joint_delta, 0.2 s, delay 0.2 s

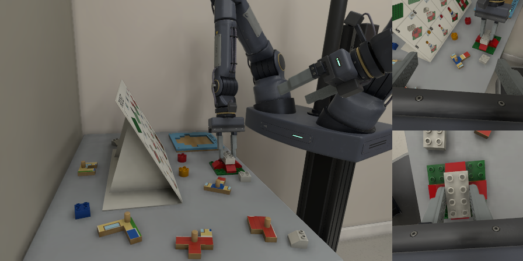R joints -19 49 -11 127 -75 -5 18, 365 -60 51, 12 31 -94, 93 -37 0, 32. L joints 22 14 -4 112 44 66 36, 408 203 291, 21 -82 -53, -97 -9 -24, 110. Torso joints 575. Base. Camera 920 561 367, -54 -79 -28, -83 56 4

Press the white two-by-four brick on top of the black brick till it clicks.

R482516473497519475487469 L500500500499500500502500 T499 B500500500
